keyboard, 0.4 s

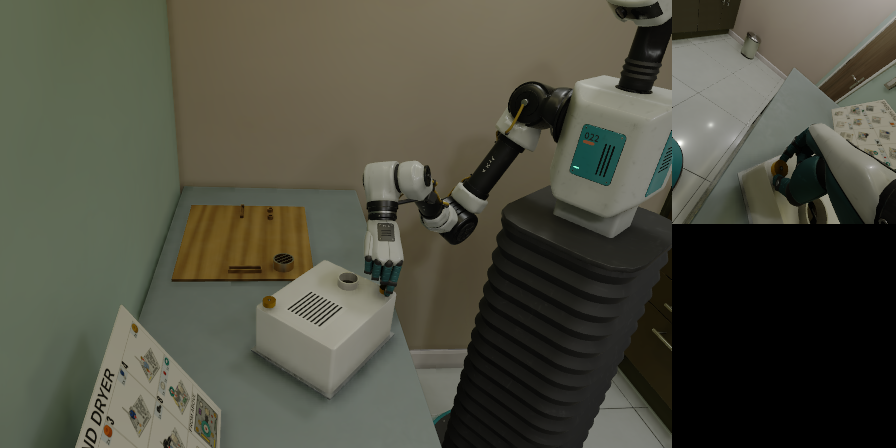R 154 624 885, 0 100 -1, 8 -1 -100, 8, tips 14 32 123, 15 65 125, 6 44 63, -10 42 57, -22 42 51. Base. Camera 761, 4 48 88, 100 -8 0

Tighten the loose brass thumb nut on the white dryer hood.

> d1 s1 e15 x8 ring -1 1 -1
